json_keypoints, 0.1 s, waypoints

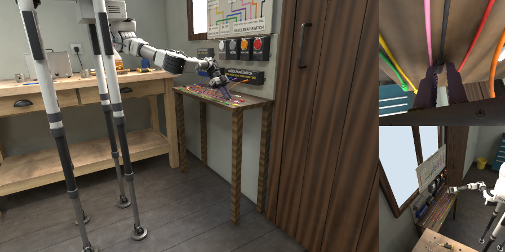R 703 -282 781, 13 -62 -77, 98 19 1, 15. Base. Camera -112 -1271 1061, 46 82 -33, 86 -50 -5
{"arm": {"points": [687.3, -207.5, 874.1, 685.6, -285.6, 781.4, 719.6, -278.9, 781.6]}, "base": [0.0, 0.0, 0.000]}

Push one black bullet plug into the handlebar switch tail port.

{"arm": {"points": [692.9, -208.3, 874.0, 691.3, -286.3, 781.2, 725.3, -279.6, 781.5]}, "base": [-0.6, -0.5, 0.000]}
